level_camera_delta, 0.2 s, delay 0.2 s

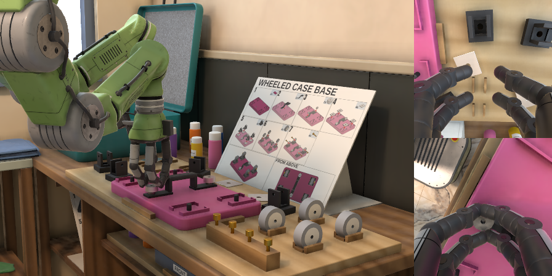R -119 326 1216, 1 100 0, 44 -1 90, 0, tips 19 -6 147, 18 2 145, -18 7 147, -18 -1 144. L -172 269 1492, 0 100 0, -54 0 84, 24, tips 19 20 146, 18 -20 147, -18 -20 147, -18 20 147. Base. Camera 404, 0 19 98, 100 0 0

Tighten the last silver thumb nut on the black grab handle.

R500497501499416501510t500494500i500511502m500506499r500488503 L500500500500500500501t500501500i500499500m500500500r500500500 B500500500
